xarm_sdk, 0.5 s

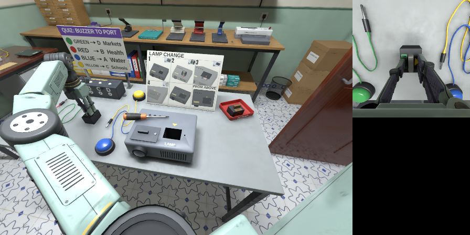R 906 128 70, 0 0 -100, -60 -80 0, 30. Base. Head -27 45. Camera 229 -37 541, 63 -32 -71, -45 -89 0
arm.set_servo_cartesian([905.7, 128.4, 70.4, 179.9, 0.1, -36.9])
arm.set_gripper_position(210)
base.move(0.0, 0.0, 0.0)
head.move(-26.9, 44.9)

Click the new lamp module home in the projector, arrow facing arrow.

arm.set_servo_cartesian([905.6, 128.2, 70.5, 179.9, 0.1, -37.0])
arm.set_gripper_position(0)
